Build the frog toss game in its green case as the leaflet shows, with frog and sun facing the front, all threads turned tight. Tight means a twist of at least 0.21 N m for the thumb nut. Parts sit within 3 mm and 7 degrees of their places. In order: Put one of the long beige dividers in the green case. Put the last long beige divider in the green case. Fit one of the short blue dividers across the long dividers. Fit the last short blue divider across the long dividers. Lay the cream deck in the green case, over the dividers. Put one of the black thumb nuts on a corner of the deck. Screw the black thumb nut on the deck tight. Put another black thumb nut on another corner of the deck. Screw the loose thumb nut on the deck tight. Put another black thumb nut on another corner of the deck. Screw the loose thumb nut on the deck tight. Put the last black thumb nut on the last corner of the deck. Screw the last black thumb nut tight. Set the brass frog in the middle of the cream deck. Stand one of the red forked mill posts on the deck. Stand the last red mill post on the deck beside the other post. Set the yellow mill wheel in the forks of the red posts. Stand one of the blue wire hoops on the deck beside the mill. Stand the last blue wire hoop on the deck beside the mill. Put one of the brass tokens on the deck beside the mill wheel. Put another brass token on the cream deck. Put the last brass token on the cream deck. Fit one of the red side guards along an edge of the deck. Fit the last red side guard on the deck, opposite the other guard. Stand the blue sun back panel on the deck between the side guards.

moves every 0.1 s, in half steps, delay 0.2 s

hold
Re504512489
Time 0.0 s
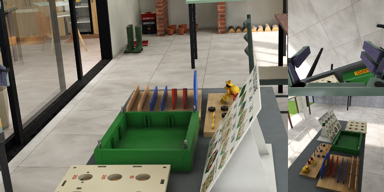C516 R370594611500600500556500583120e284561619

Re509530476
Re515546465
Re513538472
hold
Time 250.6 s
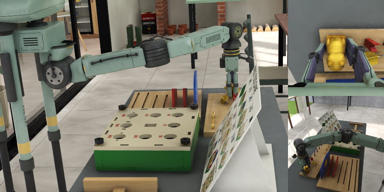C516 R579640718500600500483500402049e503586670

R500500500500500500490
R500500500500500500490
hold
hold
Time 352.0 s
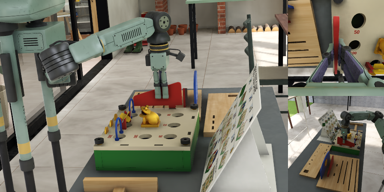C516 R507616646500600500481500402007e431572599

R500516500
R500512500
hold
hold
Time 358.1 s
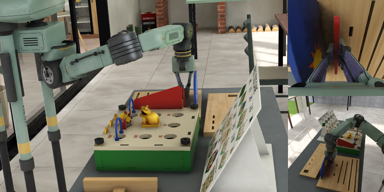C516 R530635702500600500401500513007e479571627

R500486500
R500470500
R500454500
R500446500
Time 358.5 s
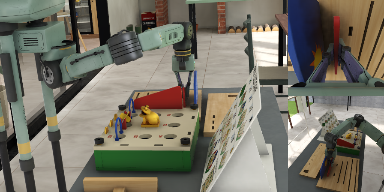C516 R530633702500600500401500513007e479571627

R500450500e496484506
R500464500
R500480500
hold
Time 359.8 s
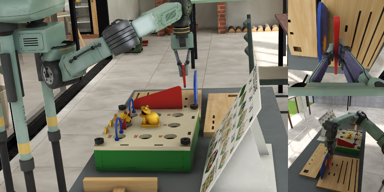C516 R530610701500600501400500502007e477563629

R477448420498464501500e460506457
R474460404500466500500e449512446
R472472396500470500500e443518443
R469482395498474501500e444522444
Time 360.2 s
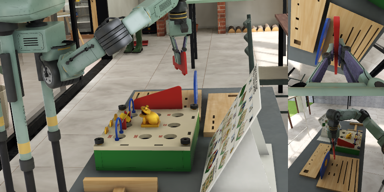C516 R526596689500600500403500476007e471561624

R468492392498476501500e438522447
R470496393498478501500e424502454
R470500393498478501500e420498460
R469502393498478501500e414490467
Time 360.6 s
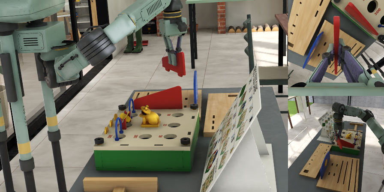C516 R520593666500600501409501458007e458565612

R469504393500476500500e422502470
R470502391500476500500e425502475
R471502394498474501500e430500482
R470504391498474501500e435504484
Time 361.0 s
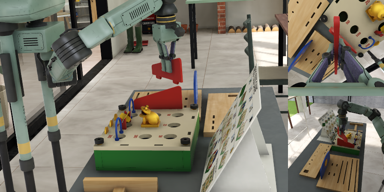C516 R514593646500600500416500445007e441565604

R470502393498474501500e436498490
R471504394500474500500e446502492
R471502394498474501500e447498496
R470502391498474501500e451496498
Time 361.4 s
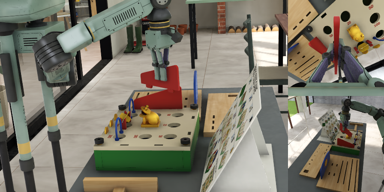C516 R507594621500600501429500429007e427565601

R469502395497476499500e462502498
R469504395499476498500e469512494
R471510394500476500500e472498502
R470516393498476501500e478498501
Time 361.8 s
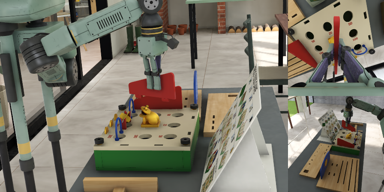C516 R501595599500600500444500417007e417565600

R470524397498474501500e485512496
R474536404497470499500
R481556425497466499500
R490568454498466501500e487530491
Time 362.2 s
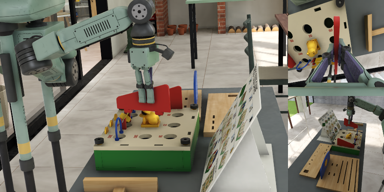C516 R494599576500600501460501408007e413567599

R494568478498474501500e485514496
R499554494500484500500e487506500
R501530502e493508499
R501512502500498500500
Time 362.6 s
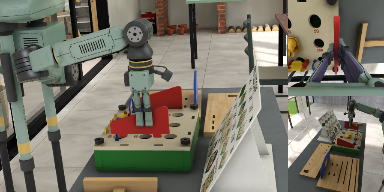C516 R492612567500600500479500402007e410572597

R500500500
hold
hold
hold
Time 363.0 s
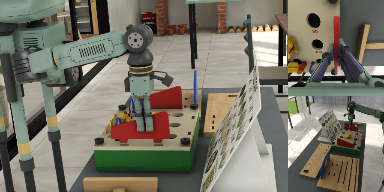C516 R492614568500600500481500402007e409573597

R501506502498500501500
R503514501
R503518501497500499500
R500516500
R498516501
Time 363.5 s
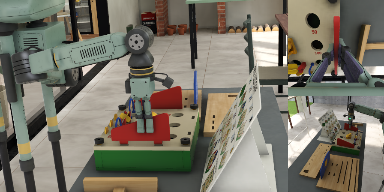C516 R492616568499600499481499402007e409574597

R500516500
hold
hold
hold
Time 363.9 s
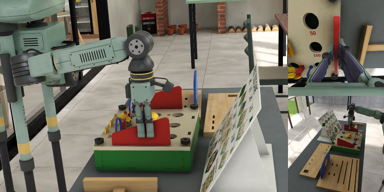C516 R492619568499600499481498402007e408575597

R500504500500500500513
hold
hold
R499500498
hold
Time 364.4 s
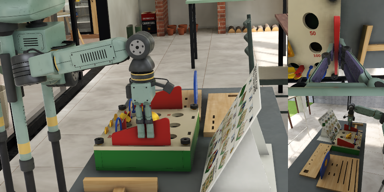C516 R492620568499600499481498402011e408576597

hold
hold
hold
R500496500
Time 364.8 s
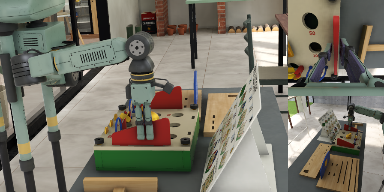C516 R492620568499600499481498402020e408576597

R500476500
R501452502
R501426502500494500500
R501412506500486500504
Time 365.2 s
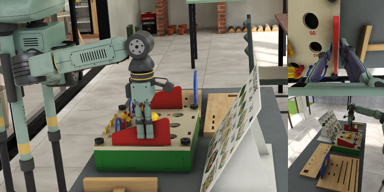C516 R492618568499600499481499402020e408575597

R507422525500474500500
R518442549500466500500
R528468575500466500500
R534482594500468500500
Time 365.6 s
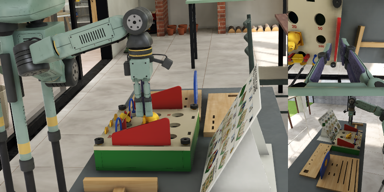C516 R493602570500600499491499400024e411567599

R537494604500470500500
R538500606503470501500
R538504606503470501500
R539504603502470499500
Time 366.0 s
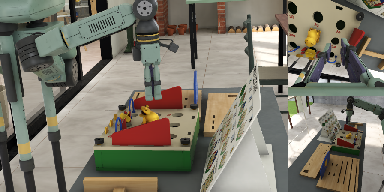C516 R499597588500600498515498401024e414565600

R538504606500468500500
R536504602501468502500
R538504606503468501500
R539504603502468499500
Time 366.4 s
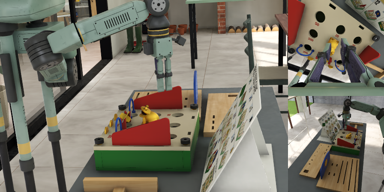C516 R507597610501600498537498407024e421564601

R538504606502468499500
R538504606502468499500
R538504606502468499500
R536504602500468500500
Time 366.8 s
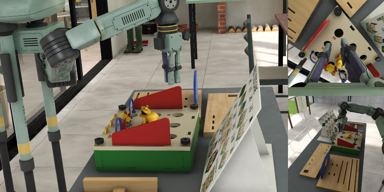C516 R515598632500600499558499418024e433563603

R538504606500468500500
R538504601502470499500
R537504604502468499500
R537504604502468499500
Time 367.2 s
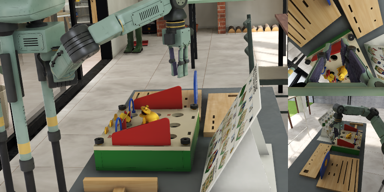C516 R523599655500600499575499434024e449561609

R537504604500470500500
R536506602500470500500
R537506604502470499500
R538506601502470499500
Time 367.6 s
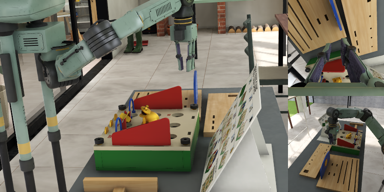C516 R531600677500600499588500453024e465561619

R535516596502468499500
R529526583500468500500
R519534555500476500500
R509534524502484499500
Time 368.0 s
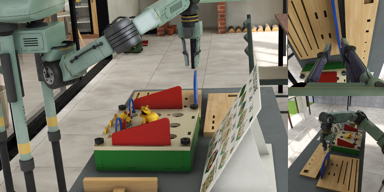C516 R538602698500600500596500474024e479562633

R502522504
hold
hold
hold
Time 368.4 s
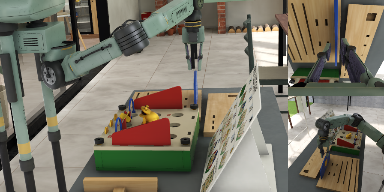C516 R541608705500600500599500487024e484565637

R500518500
R500538500500498500500
R500550500
R500550500
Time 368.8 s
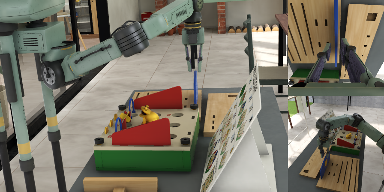C516 R541611705500600500599500487024e484566637

R500542500
R500528500
R500514500
hold
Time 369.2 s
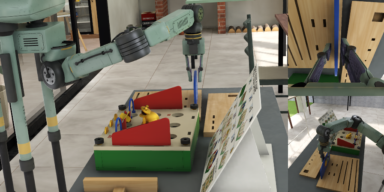C516 R541620705500600500599500488024e485571635

hold
R500500500500500500476
hold
hold
hold
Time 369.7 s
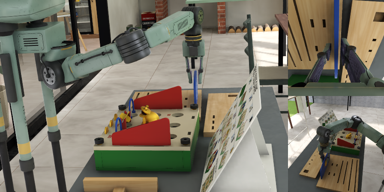C516 R541621705500600500599500487024e485571635

hold
hold
hold
hold
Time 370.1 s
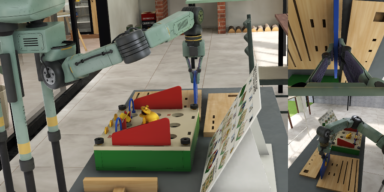C516 R541621705500600500599500487008e485571635

hold
hold
R500486500
R500472500
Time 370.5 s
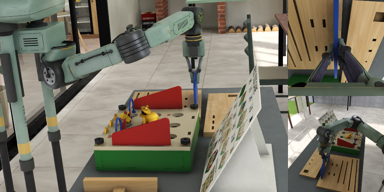C516 R541621705500600500599500487007e485571635

R500458500
R500452500
R500454500
R500466500
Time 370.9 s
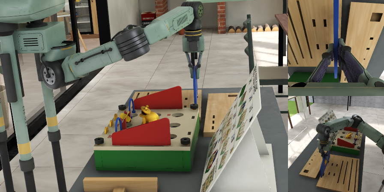C516 R541615705500600500599500487007e485569636

R500482500
hold
hold
hold
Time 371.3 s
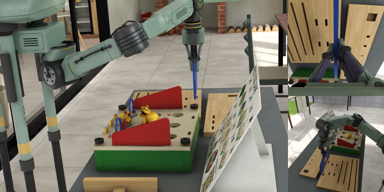C516 R541609705500600500599500487007e484566637

R497492475
R492484449
R487472420500502500500
R485468401
R486464392500502500500
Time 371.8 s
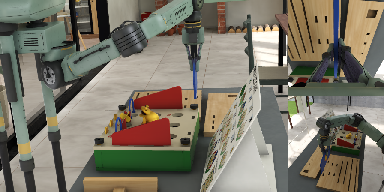C516 R540608700500600500599500487007e482566634

R485464390
R486464392498502501500
R485466390
R485466390498502501500
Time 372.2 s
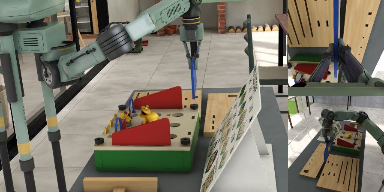C516 R537600679500600501599500486007e471564622

R485464390
R486464392500502500500
R485464390
R486466392498502501500
